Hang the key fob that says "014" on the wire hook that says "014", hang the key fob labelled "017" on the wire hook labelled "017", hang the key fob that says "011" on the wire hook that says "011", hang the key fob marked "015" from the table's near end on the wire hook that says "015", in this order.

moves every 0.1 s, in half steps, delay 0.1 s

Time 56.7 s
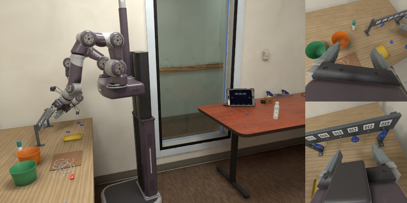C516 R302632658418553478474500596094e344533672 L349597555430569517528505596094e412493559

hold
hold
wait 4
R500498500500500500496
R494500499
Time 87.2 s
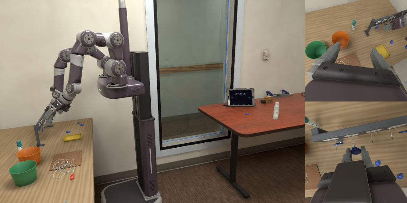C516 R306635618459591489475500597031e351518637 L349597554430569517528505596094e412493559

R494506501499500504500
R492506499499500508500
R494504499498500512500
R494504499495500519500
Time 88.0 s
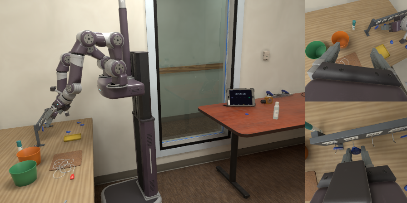C516 R303638617442580485475500597031e354526636 L349596554430569517528505596094e412493559

R488502498491500538500
R488500498491500538500
R488500498491500536500
R488498498492500531500
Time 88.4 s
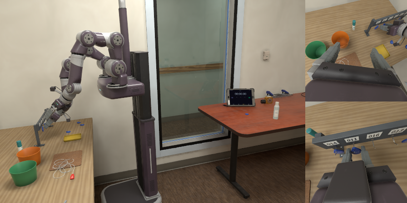C516 R300638617423560480475500597031e356537635 L349597554430569517528505596094e412493559

R494498499494500525500
R496496501496500517500
R498496500497500508500
hold
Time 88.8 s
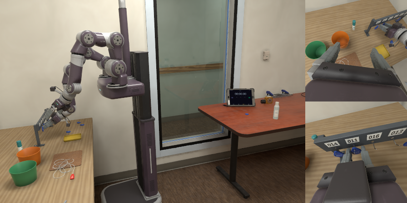C516 R298638616414547478475500597031e357543635 L349597554430569517528505596094e412493559

R502500502
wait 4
R500498502
hold
hold
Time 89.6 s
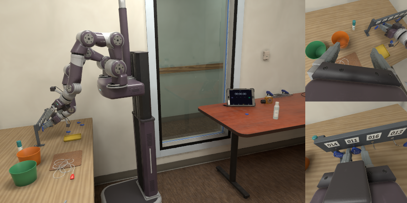C516 R298638616414546478475500597031e357543635 L349597554430569517528505596094e412493559

hold
R502500502500500500510
hold
hold
hold
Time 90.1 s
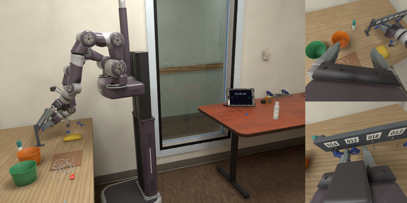C516 R298638616414546478475500597041e357543635 L349597554430569517528505596094e412493559

R506494501
R513490504
R527484508
R542476510
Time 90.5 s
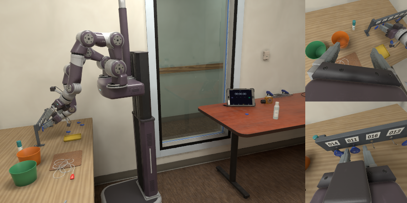C516 R301636617414546478475500597041e358541635 L349597554430569517528505596094e412493559

R551466515
R551458519502498498500
R546448526503496493500
R535436533505494489500
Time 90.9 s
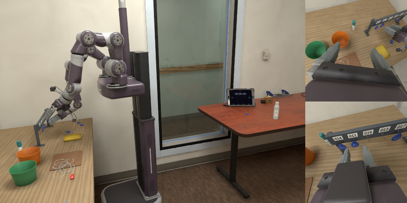C516 R312628621416549477474500596041e361531635 L349597554430569517528505596094e412493559

R524428537504492485500
R520424540504490483500
R518428538504490485500
R515436536506492485500
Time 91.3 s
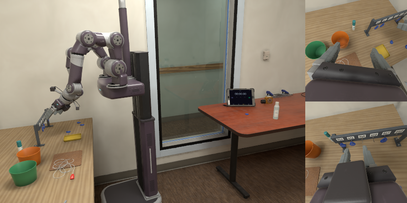C516 R316612629424559473467500594041e362509646 L349597555430569517528505596094e412493559

R512448527505494489500
R507464517503496493500
R503480510501498496500
hold
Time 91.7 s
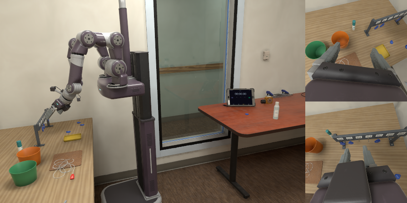C516 R318604634428564473464500593041e365499652 L349596555430569517528505596094e412493559

hold
hold
R502496502
hold
R502498502
